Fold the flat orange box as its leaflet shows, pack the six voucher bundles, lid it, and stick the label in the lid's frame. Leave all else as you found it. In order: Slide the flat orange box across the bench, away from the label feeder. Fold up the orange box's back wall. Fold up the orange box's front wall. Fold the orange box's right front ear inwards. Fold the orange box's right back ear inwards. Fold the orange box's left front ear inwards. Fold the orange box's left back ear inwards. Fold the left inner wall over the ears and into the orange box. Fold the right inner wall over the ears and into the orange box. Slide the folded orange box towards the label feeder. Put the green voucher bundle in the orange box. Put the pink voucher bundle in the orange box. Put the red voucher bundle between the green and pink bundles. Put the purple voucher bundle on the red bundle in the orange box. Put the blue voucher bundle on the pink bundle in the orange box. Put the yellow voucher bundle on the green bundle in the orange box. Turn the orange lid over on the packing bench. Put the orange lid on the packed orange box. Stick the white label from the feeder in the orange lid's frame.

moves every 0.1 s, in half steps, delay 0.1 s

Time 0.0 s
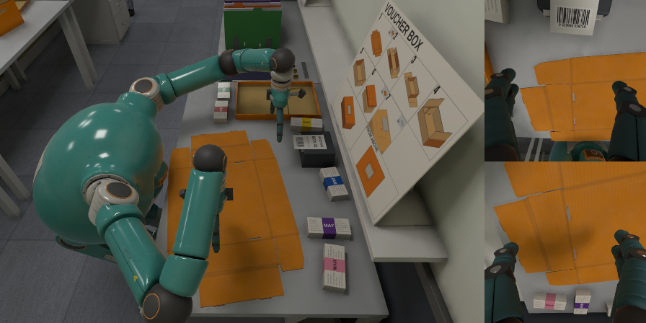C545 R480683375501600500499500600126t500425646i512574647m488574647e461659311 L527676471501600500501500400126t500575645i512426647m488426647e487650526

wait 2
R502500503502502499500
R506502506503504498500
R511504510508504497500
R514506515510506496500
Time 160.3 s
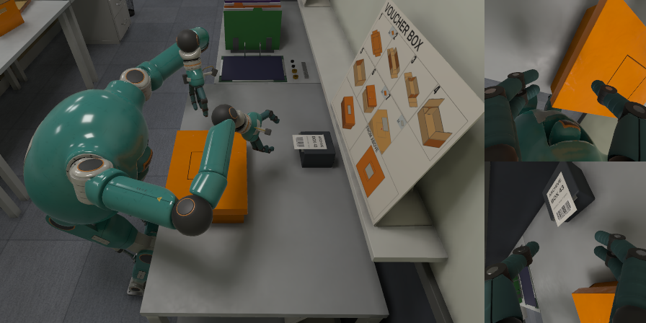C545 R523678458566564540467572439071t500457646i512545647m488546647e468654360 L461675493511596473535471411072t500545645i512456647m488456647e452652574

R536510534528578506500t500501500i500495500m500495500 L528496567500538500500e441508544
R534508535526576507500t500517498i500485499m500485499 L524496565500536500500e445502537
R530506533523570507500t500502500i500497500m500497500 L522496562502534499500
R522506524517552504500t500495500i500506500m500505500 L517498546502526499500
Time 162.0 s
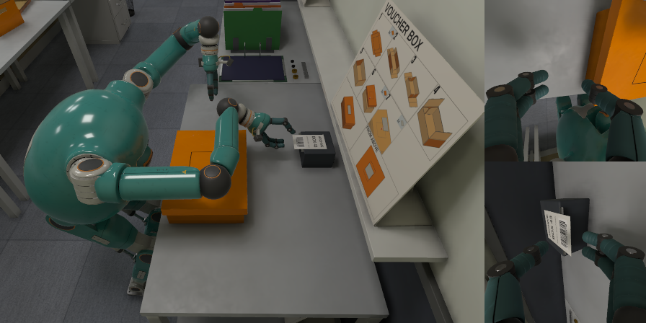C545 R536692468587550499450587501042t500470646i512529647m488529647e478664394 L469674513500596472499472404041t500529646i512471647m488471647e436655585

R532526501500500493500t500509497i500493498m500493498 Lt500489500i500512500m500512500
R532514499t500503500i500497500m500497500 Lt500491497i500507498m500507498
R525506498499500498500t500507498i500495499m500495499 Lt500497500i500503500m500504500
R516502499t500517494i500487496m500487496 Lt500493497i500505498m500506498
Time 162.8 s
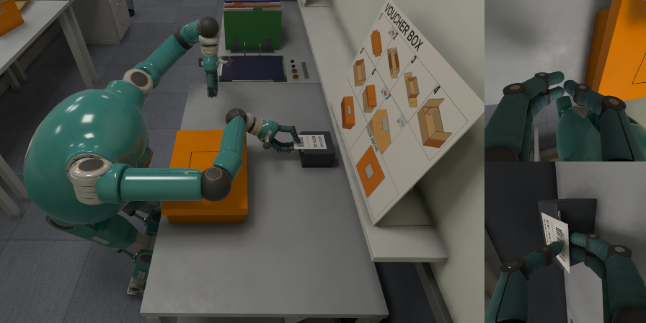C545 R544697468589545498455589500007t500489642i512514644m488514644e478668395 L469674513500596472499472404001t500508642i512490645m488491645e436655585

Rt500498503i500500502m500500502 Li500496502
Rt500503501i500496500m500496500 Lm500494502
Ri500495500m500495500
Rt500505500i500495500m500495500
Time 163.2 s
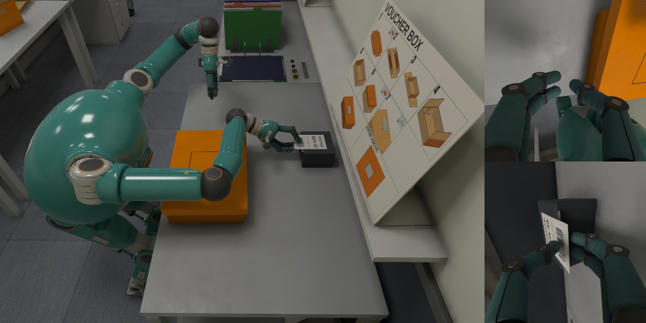C545 R544697468589545498455589500014t500484645i512515647m488515647e478668395 L469674513500596472499472404011t500514645i512486646m488487646e436655585

Rt500505500i500495500m500495500
Rt500505500i500495500m500495500
Rt500505500i500495500m500495500
Rt500501500i500495500m500495500
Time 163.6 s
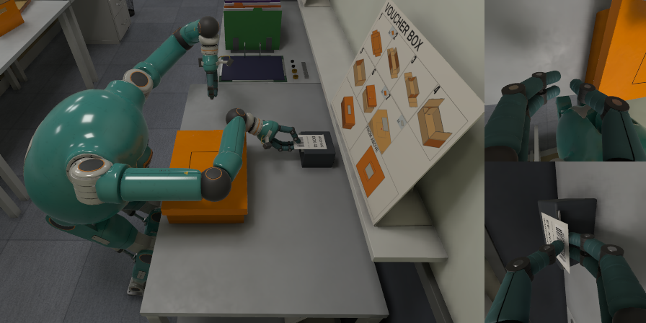C545 R544697468589545498455589500002t500490646i512509647m488509647e478668395 L469674513500596472499472404012t500515645i512486646m488486646e436655585

R500500500t500504498i500498499m500498499
R496494500501500502500t500507497i500497498m500496498
R491486501t500510496i500495498m500494497
R482476502500500504500i500494498m500493497
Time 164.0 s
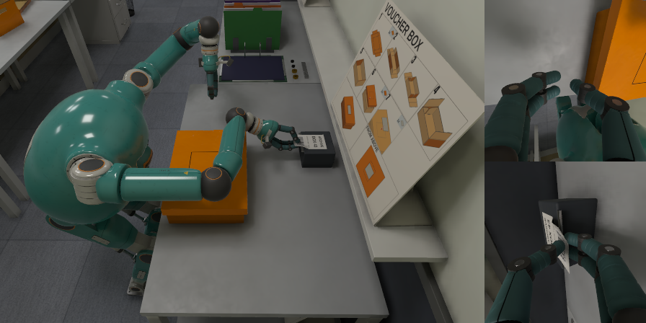C545 R544696468589545499455589501000t500491645i512506646m488507647e478667395 L469674513500596472499472404012t500515645i512486646m488486646e436655585

R475464502500500507500t500509496m500492496
R477448500500500512500i500492496m500493497
R480440498500498514500t500509496m500493497
R478434495500494514500t500510495i500491496 L500502493
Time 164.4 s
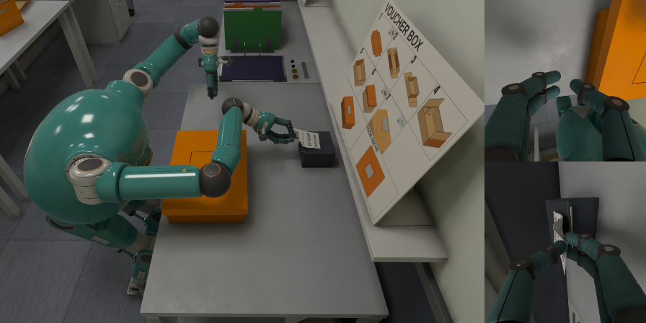C545 R539687468586551499449586501000t500493645i512506646m488505646e478663395 L469674513500596472499472404012t500515645i512486646m488486646e436655585

R471432488500486514500t500511495i500491496m500492497 L500502481
R450448470502470511500 L499502458
R429468450503454505500t500512494i500490495m500491496e478490379 L500504436
R411486433504442500500e459504344 L499506420
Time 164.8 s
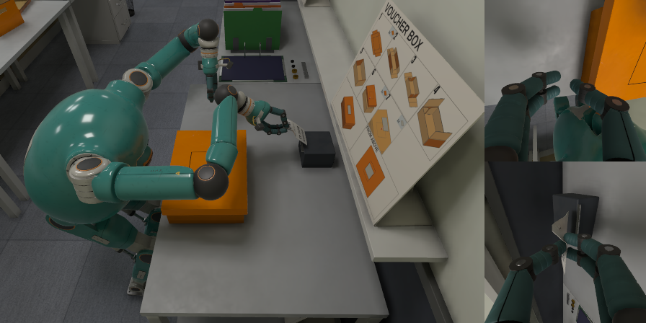C545 R530675464580558512442581492000t500494645i512506646m488505646e477656387 L469675506500596472499472404012t500515645i512486646m488486646e441656583

R399494429505432497500t500514493i500488494m500489495e434512327 L499506411
R391500429504428495500e408512324 L498506407
R394500429504430495500t500515492i500487494m500488494 L499506408500500500500
R403502436505436497500 L500506417
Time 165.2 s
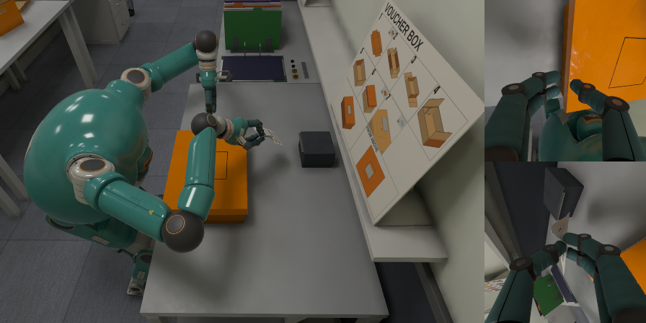C545 R509674450566556550454583468000t500494645i512506646m488505646e464657352 L468676487500596473499473404012t500515645i512486646m488486646e458658570

R411498440505440497500t500516491i500486493m500487494 L500504425
R418498445505442497500t500517491i500485493 L499506430
R429498450505448497500 L499506434
R432498453505452497500t500518490i500484492m500487494e418504460 L500504436500500500500
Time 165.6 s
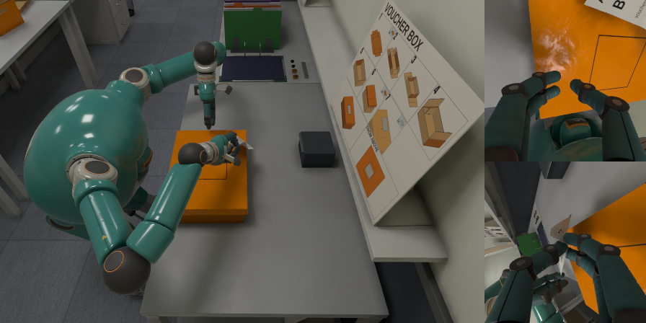C545 R489674438540553575473585454000t500495644i512506646m488504646e438655328 L468677471500596473499473404012t500515645i512486646m488486646e469658554

R432500453502450496500t500519489i500483491m500486493e427506466 L500504436
R430506452502450496500e434494478 L499506434
R437510459505454497500t500519489i500485492m500485492 L499506442
R455520474503466498500 L499502458
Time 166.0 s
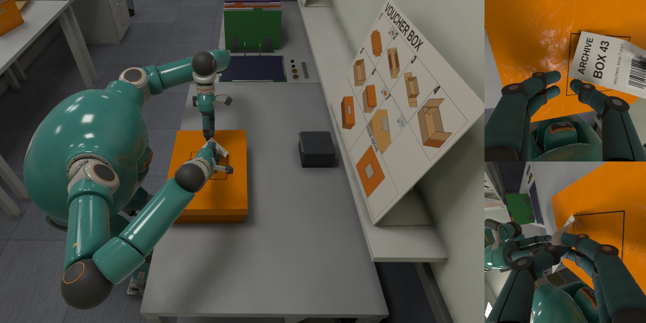C545 R475674429516552584490586449000t500497644i512502645m488503645e421654321 L468678459500596473499473404012t500515645i512486646m488486646e475657541

R473530487502478499500t500520488m500484491 L501500476
R488536496t500520488m500484491 L501502490
R496532500t500518489m500486492 L501502497t500501500
R500522500
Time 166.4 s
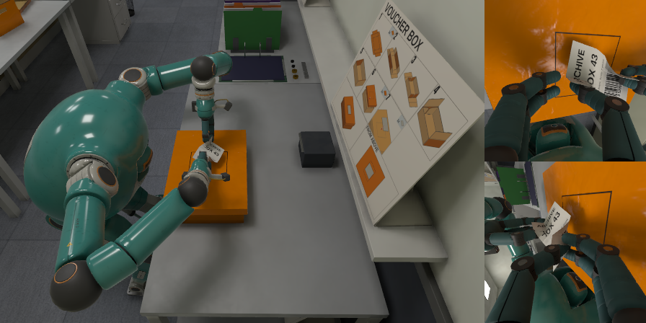C545 R468681426501550587500587450000t500497644i512504645m488503645e417653320 L468679453500596473499473404012t500515645i512486646m488486646e477656535

R500514500t500517490i500486493 Lt500501500
hold
hold
R502500499
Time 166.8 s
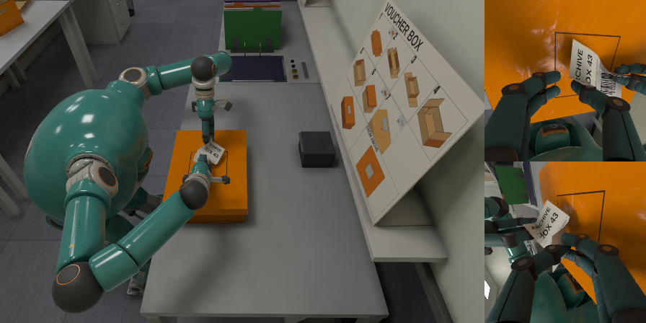C545 R468683426501550587500587450000t500497644i512503645m488503645e417654319 L468679453500596473499473404014t500516645i512486646m488486646e477656535

hold
hold
L499500506
L495500510t500499500
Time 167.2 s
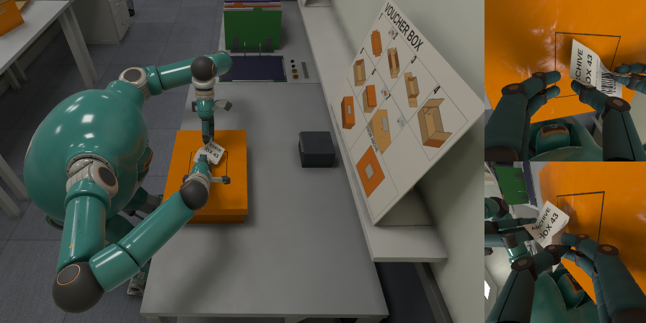C545 R468683426501550587500587450000t500497644i512503645m488503645e417654319 L468679453500596473499473404014t500516645i512486646m488486646e477656535

L493502516
L491502520
L490502525
L490500530
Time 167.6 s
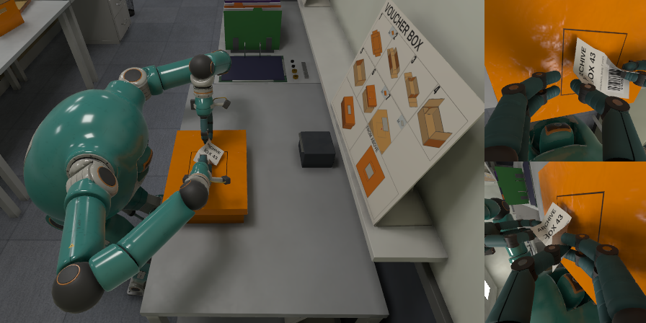C545 R468683426501550587500587450000t500497644i512503645m488503645e417654319 L466679456500596473499473404013t500516645i512486646m488486646e476657538

L492498533
L494498532
L495498527
L498498515
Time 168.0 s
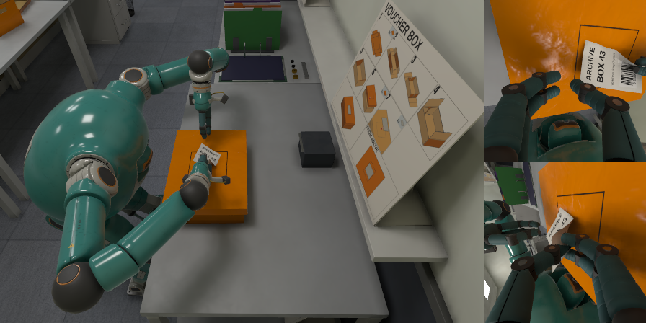C545 R468683426501550587500587450000t500497644i512503645m488503645e417654319 L465679463500596473499473404013t500516645i512486646m488486646e474658545

L500498507
hold
L500500500
hold
R500500500500498500500
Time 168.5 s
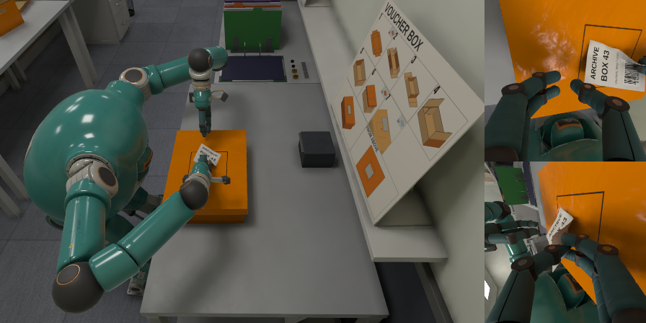C545 R468683426501550587500587450000t500497644i512503645m488503645e417654319 L465679465500596473499473404013t500516645i512486646m488486646e473658547

R501502502500494500500
R504506502500492500500
R507508503500488500500
R505508504500486500500
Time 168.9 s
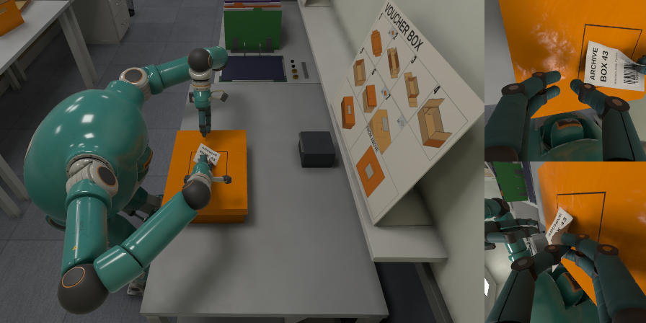C545 R468684426498550587502587450000t500497644i512503645m488503645e419657320 L465679465500596473499473404013t500516645i512486646m488486646e473658547

R504508502500488500500
R503506501500492500500
hold
Rm500485492
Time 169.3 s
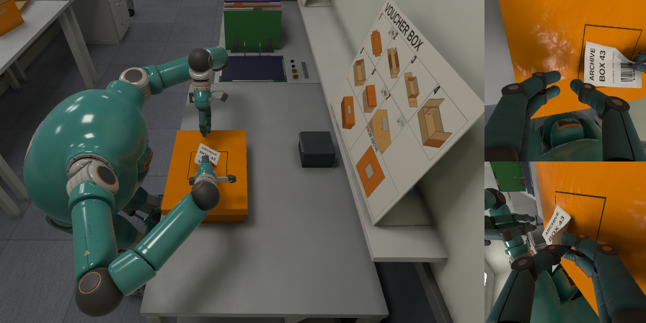C545 R469685426491550586505587450000t500497644i512503645m488503645e425663321 L465679465500596473499473404013t500516645i512486646m488486646e473658547

hold
hold
Rt500510494i500492496m500491495
Rt500502499i500498499m500498499
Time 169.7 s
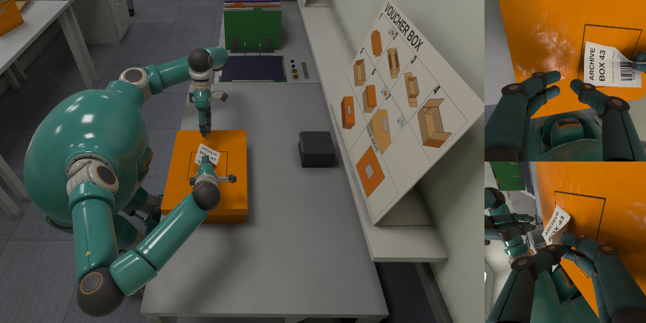C545 R469685426490550586506587450000t500497644i512503645m488503645e425664321 L465679465500596473499473404013t500516645i512486646m488486646e473658547

Rt500499500i500501500m500501500
Rt500498500i500502500m500502500
Rt500497500i500504500m500503500
Rt500493500i500507500m500507500
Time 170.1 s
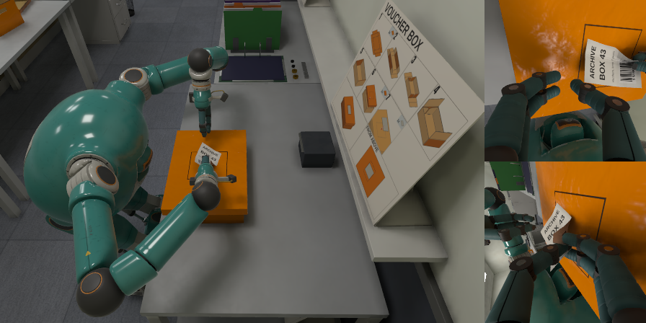C545 R469685426490550586506587450000t500495644i512505645m488505646e425664321 L465679465500596473499473404013t500516645i512486646m488486646e473658547

Rt500491501i500509501m500509501
Ri500509501m500507501
Ri500508501
Ri500506501m500501500
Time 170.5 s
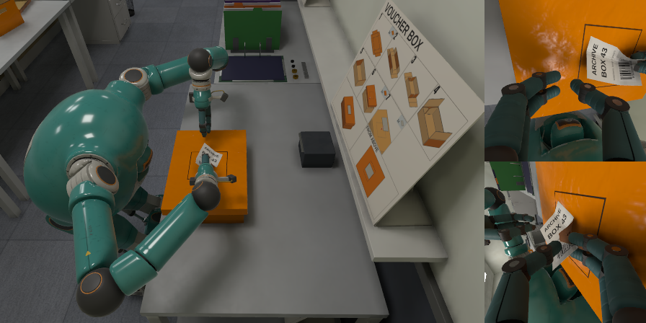C545 R469685426490550586506587450011t500486645i512514646m488513646e425664321 L465679465500596473499473404013t500516645i512486646m488486646e473658547

hold
Ri500502501
Ri500500501
hold
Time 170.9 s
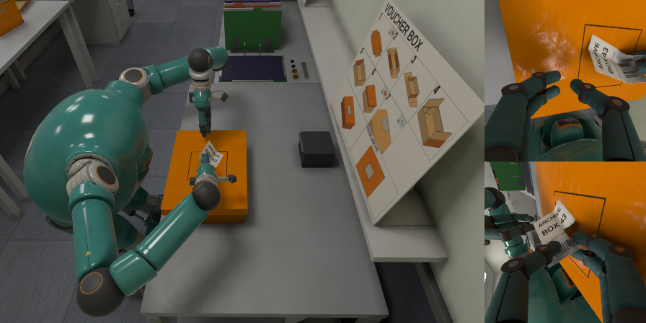C545 R469685426490550586506587450014t500485645i512518647m488514646e425664321 L465679465500596473499473404013t500516645i512486646m488486646e473658547

Ri500498500
Ri500498500
Ri500498499
Ri500498499
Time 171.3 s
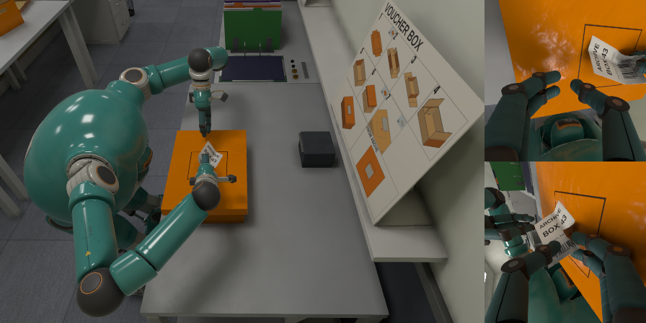C545 R469685426490550586506587450013t500485645i512516647m488514646e425664321 L465679465500596473499473404013t500516645i512486646m488486646e473658547

Ri500498499
Ri500498500
hold
hold
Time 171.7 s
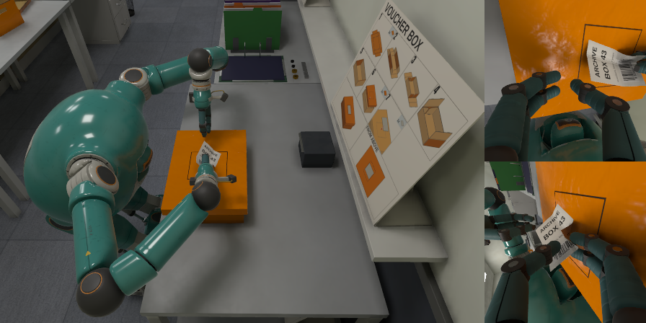C545 R469685426490550586506587450012t500485645i512514646m488514646e425664321 L465679465500596473499473404013t500516645i512486646m488486646e473658547

hold
hold
hold
R499500503499498494500
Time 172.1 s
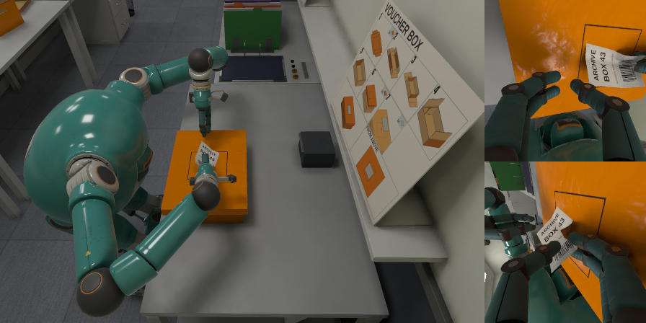C545 R469685426490550586506587450011t500485645i512513646m488514646e425664321 L465679465500596473499473404013t500516645i512486646m488486646e473658547

R499500503497496488500
R498498501493494478500
R498498501493492469500i500501500
R497498502492490465500
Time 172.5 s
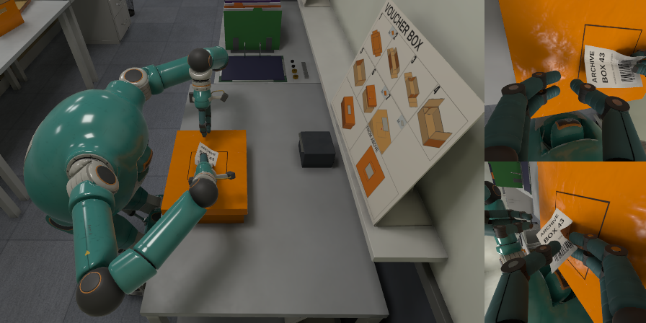C545 R469685427494554584518583448011t500485645i512513646m488514646e425663321 L465679465500596473499473404013t500516645i512486646m488486646e473658547

R498498504491488463500
R499498503488488463500
R498500501488490463500
R497500502491490463500
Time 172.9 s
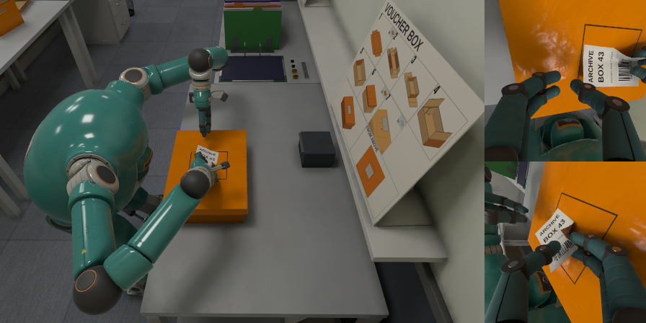C545 R469685427502560580544571445012t500485645i512514646m488514646e424661321 L465679465500596473499473404013t500516645i512486646m488486646e473658547

R497500502491490463500
R497500502491490463500e485478498
R497500502491490468500
R498500501494492475500
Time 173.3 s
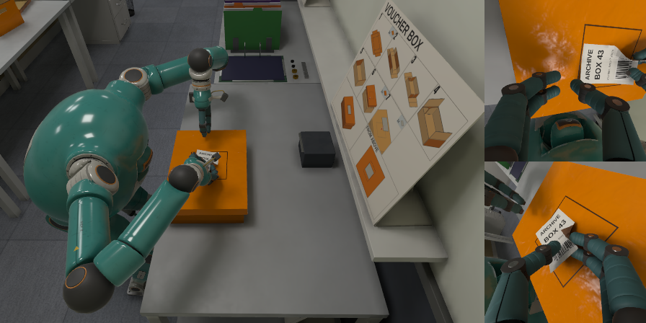C545 R468685427513563576566552445012t500485645i512514646m488514646e421657320 L465679465500596473499473404013t500516645i512486646m488486646e473657547

R500500500497494483500i500500501
R500500500497498492500
hold
R500500500500500500500
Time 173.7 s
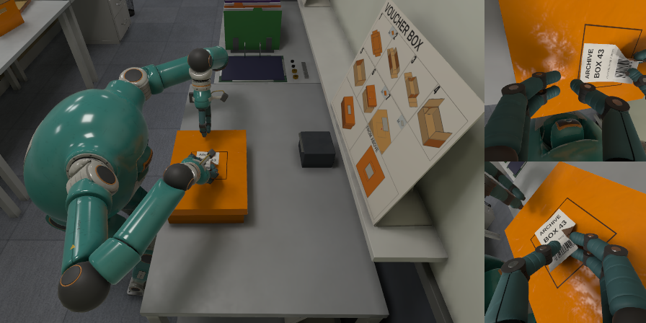C545 R468685427517564575572543446012t500485645i512514647m488514646e420655320 L465679465500596473499473404013t500516645i512486646m488486646e473657547

hold
hold
Ri500500499 L502504485
L506508468
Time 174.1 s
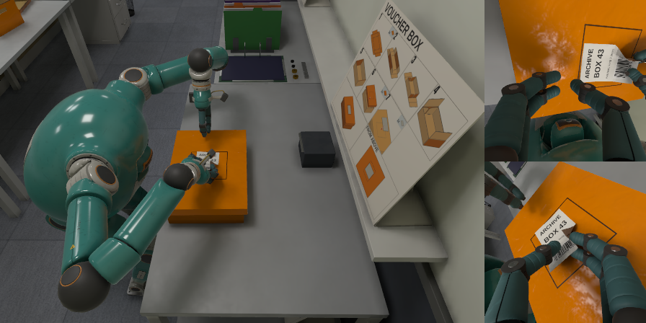C545 R468685427517564575572543446012t500485645i512514647m488514646e420655320 L465679465500596473499473404013t500516645i512486646m488486646e473657547

R500500500 L509512450498500501500
Ri500501500 L510516437497500499500
L509520435
L509522443
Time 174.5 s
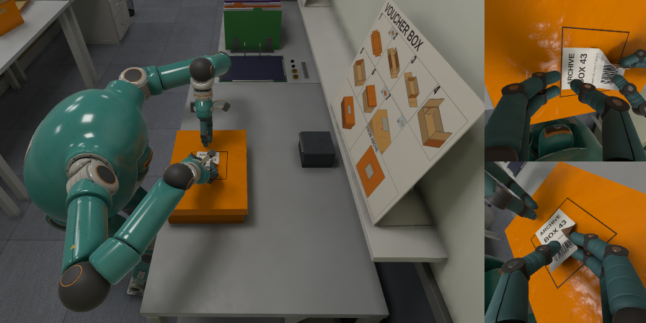C545 R468685428517564575572543446012t500485645i512514646m488514646e420655320 L467682453500596472499472404013t500516645i512486646m488486646e476658538

L506524461
L503526475
L500522488
L500518496
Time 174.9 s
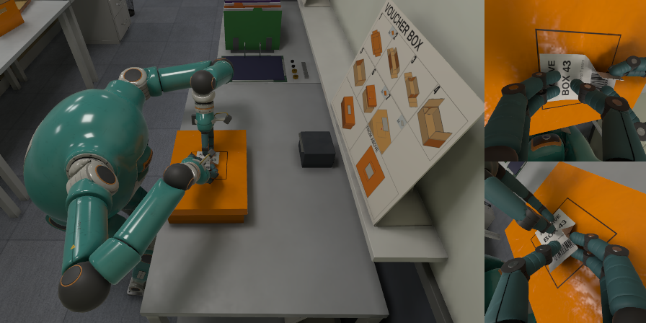C545 R468685428517564575572543446012t500485645i512514647m488514646e420655320 L468686446500596472499472404013t500516645i512486646m488486646e478661530

L500514500
L501510502
L500510500
Li500497501
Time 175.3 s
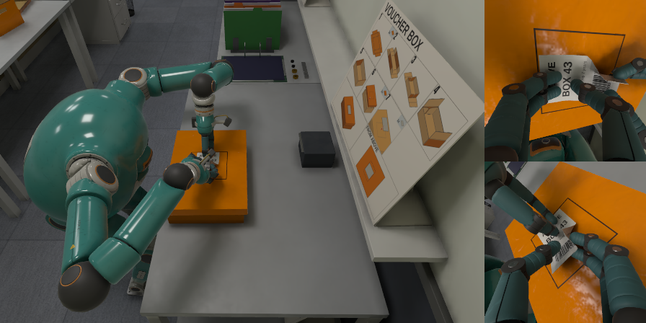C545 R468685428517564575572543446012t500485645i512514646m488514646e420655320 L468689445500596471499471404011t500516645i512488645m488487645e478662530

Lm500497502
Li500496502m500496502
Li500495502
Li500495503m500495503
Li500494503
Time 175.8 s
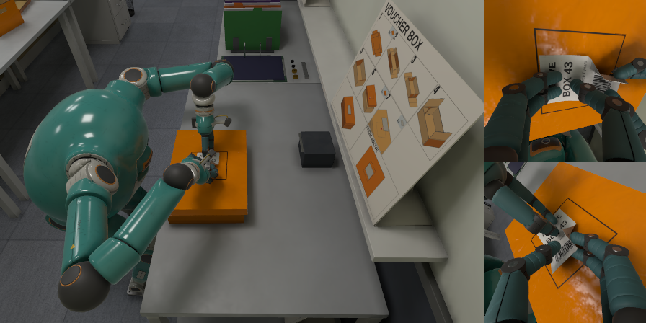C545 R468685428517564575572543446012t500485645i512514646m488514646e420655320 L468689445500596471499471404011t500516645i512488645m488488645e478662530

Lm500494503
Li500493503
Lm500494503
Ri500500501 Li500493503
Li500492503m500493503
hold
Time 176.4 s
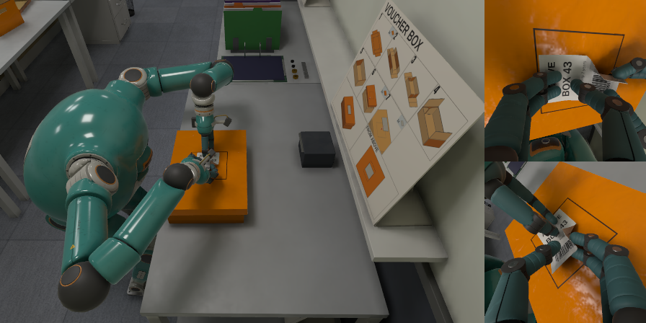C545 R468685428517564575572543446012t500485645i512514647m488514646e420655320 L468688445500596471499471404011t500516645i512487646m488487646e479662530

Rm500499501 Li500492503m500493503
Ri500500499
Rm500499500 Li500491503m500492503
hold
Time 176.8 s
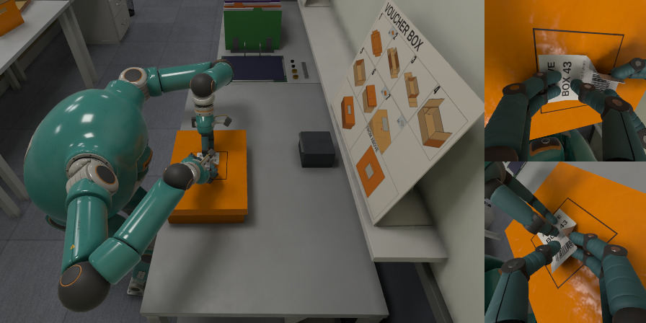C545 R468685428517564575572543446012t500485645i512514647m488514647e420655320 L468688445500596471499471404012t500516645i512487646m488487646e479662530

Li500491503
Lm500492503
Li500490503
Lm500491503
hold
Li500490503
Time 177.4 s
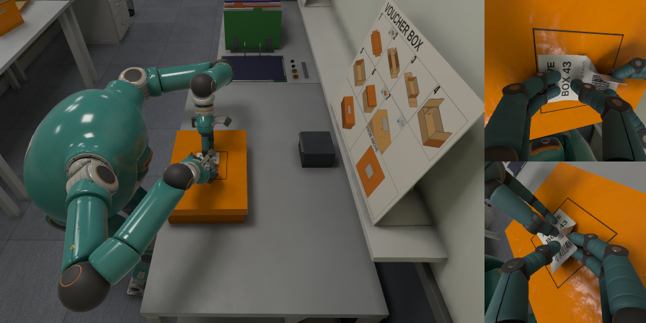C545 R468685428517564575572543446011t500485645i512514646m488514647e420655320 L468688445500596471499471404012t500516645i512486646m488486646e479662530

Rm500500499 Li500490503
hold
Ri500501501 Lm500491503
Li500489503
Ri500501501
R502500499
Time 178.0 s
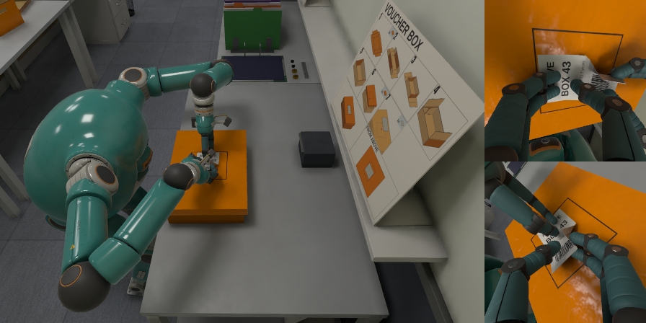C545 R468685428517564575572543446012t500485645i512514647m488514646e420655320 L468688445500596471499471404013t500516645i512486646m488486646e479662530

R501500497
R502500496 Lm500491503
R501500494
Ri500501500m500499500
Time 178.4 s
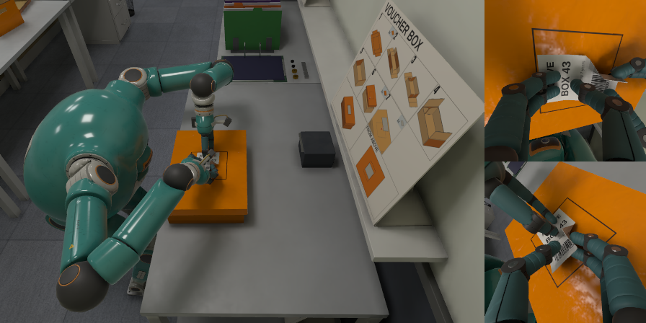C545 R468685427517564575572543446012t500485645i512514647m488514646e419654320 L468688445500596471499471404013t500516645i512486646m488486647e479662530

R501500497
Ri500500499 Li500489503
hold
hold
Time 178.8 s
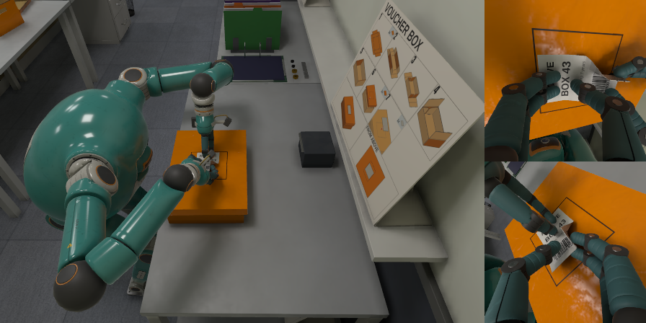C545 R468685426517564575572543446012t500485645i512515647m488514647e418654320 L468688445500596471499471404013t500516645i512486646m488486647e479662530

R501500497
hold
R502500496
R504500495
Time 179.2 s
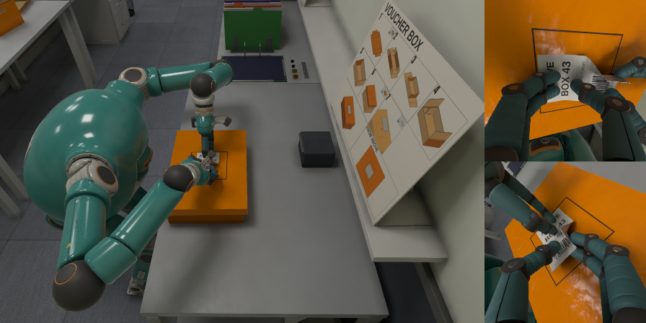C545 R468685426517564575572543446012t500485645i512515646m488514647e418653320 L468688445500596471499471404013t500516645i512486646m488486647e479662530

R503500493
R503500493
R505500492 Li500488503m500490503
hold
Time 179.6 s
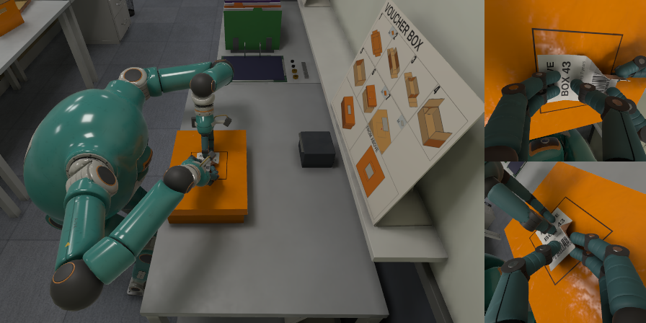C545 R468685426517564575572544447011t500485645i512515646m488513647e417653320 L468688445500596471499471404013t500516645i512486646m488486647e479662530

R504498495
Ri500499500m500502500
Rm500501500
hold
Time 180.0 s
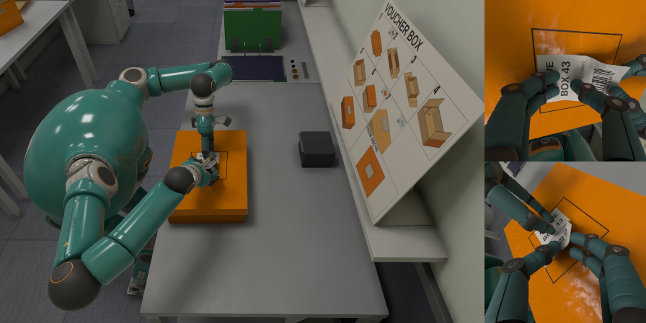C545 R469685425517564575572543446011t500485645i512515646m488513646e416652320 L468688445500596471499471404014t500516645i512485647m488485647e479662530

Lm500491503
Li500489503
hold
R501502502
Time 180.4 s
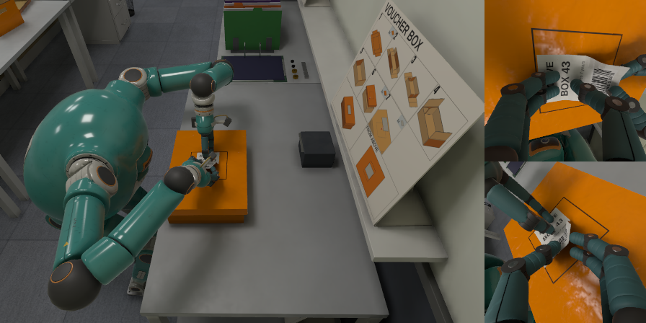C545 R469685425517564575572543446011t500485645i512514646m488514646e416652320 L468688445500596471499471404014t500516645i512485646m488485647e479662530

Li500490503
hold
hold
R502500499t500494500i500506500m500506500
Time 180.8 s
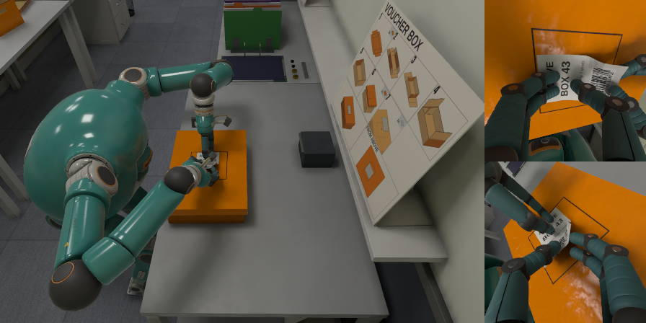C545 R469685425517564575572543446011t500485645i512514646m488514646e417652320 L468688445500596471499471404014t500516645i512485646m488485647e479662530

R502498496
R503498493
R504498491 Lm500492503
R503498486
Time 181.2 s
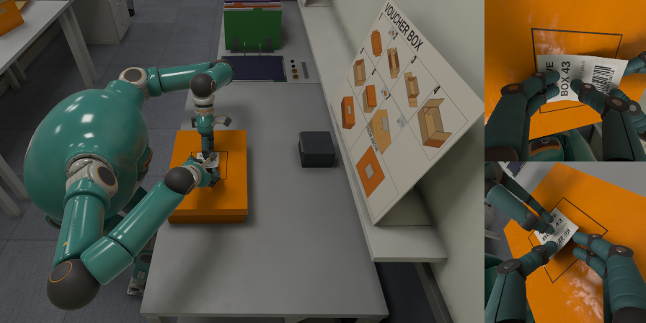C545 R469685424517564575572543446022t500480645i512519646m488519646e416651320 L468688445500596471499471404014t500516645i512485646m488485647e479662530

R503496479 Li500490504
R502492473500502504500
R505486466502506511500e455428519
R508476452507512522500 Le498502508
